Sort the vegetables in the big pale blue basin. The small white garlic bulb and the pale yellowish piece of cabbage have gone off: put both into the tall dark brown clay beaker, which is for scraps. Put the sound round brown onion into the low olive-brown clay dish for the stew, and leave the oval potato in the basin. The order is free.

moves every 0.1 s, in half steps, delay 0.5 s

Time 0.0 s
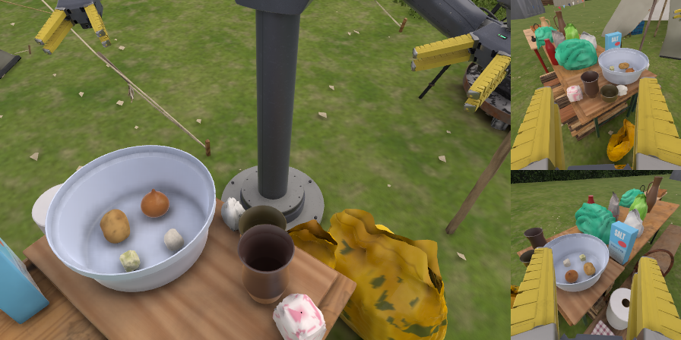C546 R393598449509528404401509493110e359609582 L581590394411526462460497592110e655618487

hold
L486506501
L466514503
L440524507504498497500
L420532509507494494500
L406538510508492490500
L402542510512490487500
L400542509513490485500e490482453
L400542511515488485497e481482441
L400542511516488486500e471486430
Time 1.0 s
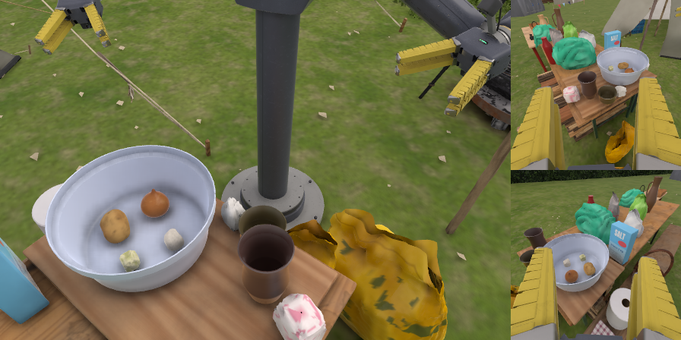C546 R393598449509528404401509493110e359609582 L570594395413529461458495591110e654620485

L402540510516488486496e457496423
L400542509515488485500e438508417
L400542509515488485496e420518413
L400540511515488485500e408524415
L402540510515490485500e397526420
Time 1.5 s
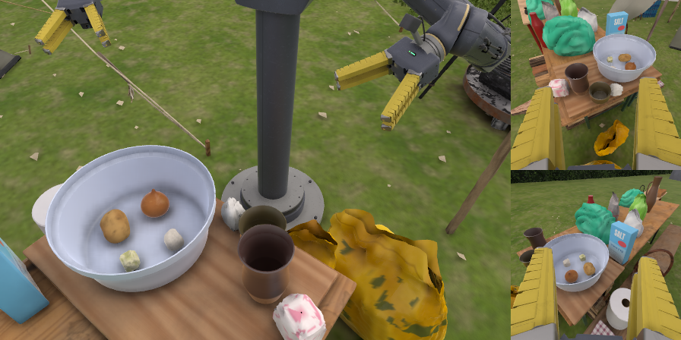C546 R393598449509528404401509493110e359609582 L543606397421544458449491585110e650616472

L400542511515490485500
L400542511515488485500
L406538512516490486500e396502434
L414534510514490487497e424460430
L420532509512492487500e442424420
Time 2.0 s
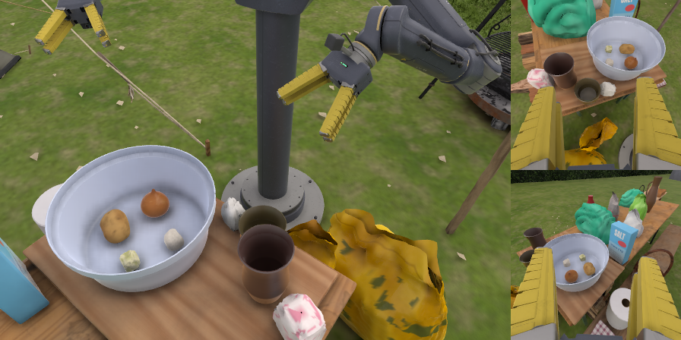C546 R393598449509528404401509493110e359609582 L517617400433560457439487578105e628621451

L418534507514490487500e436410419
L414538508516490486500e416424430
L408542509516490486500e396446444
L404546510516490486500e383470461
L404548510515490485500e377476471
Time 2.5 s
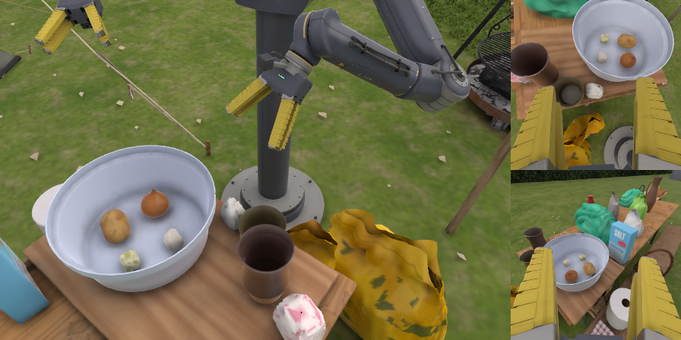C546 R393598449509528404401509493110e359609582 L492627402446573459430486570105e604616432

L404548510515490485497e378466475
L406550510516488486500e381454478
L408554507516488486500e381450486
L411560504514490487500e383458498
L415564504512492487500e388478509
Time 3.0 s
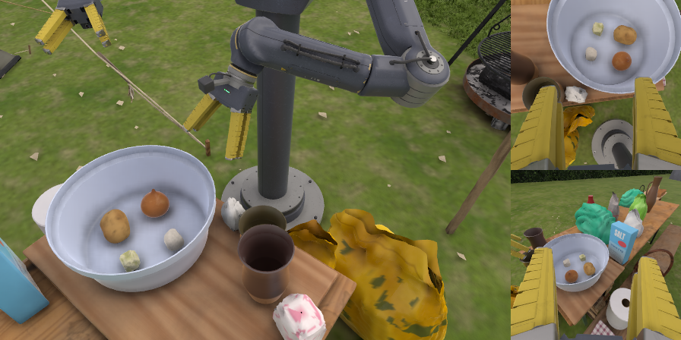C546 R393598449509528404401509493110e359609582 L468638405460585465421487560102e577603418

L424572500509494492500e405508522
L434578498505496497500e425532530
L458572495e452532524
L478560494e473520516
L492536493e491508506
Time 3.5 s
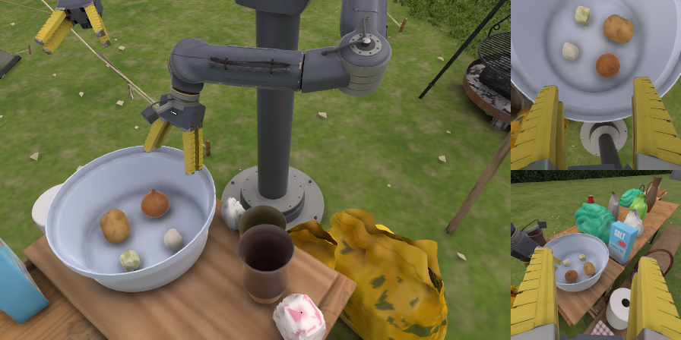C546 R393598449509528404401509493110e359609582 L444653406474593473414491551099e545592416

hold
hold
hold
L497522496
L492544491
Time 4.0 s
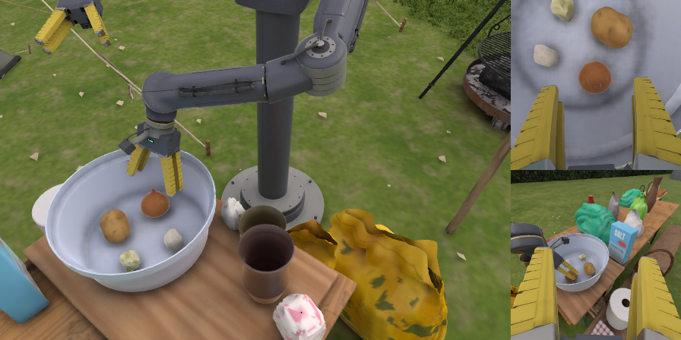C546 R393598449509528404401509493110e359609582 L434669405477594475413491549099e532597421

L490562490
L489566488500500500484
L490560490
L492544491
L495522497
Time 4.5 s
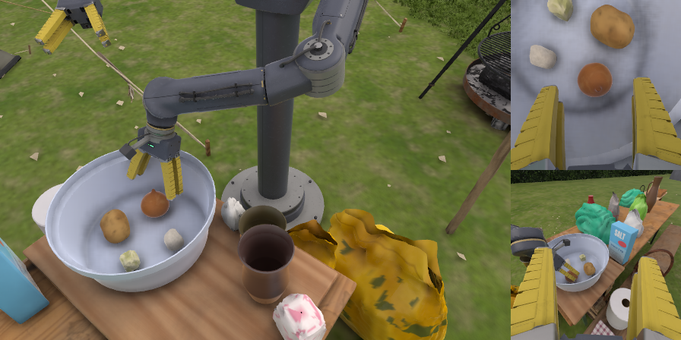C546 R393598449509528404401509493110e359609582 L433674404476594475413491549099e531600423

hold
L500500500
L500500500500500500476
hold
L500500500
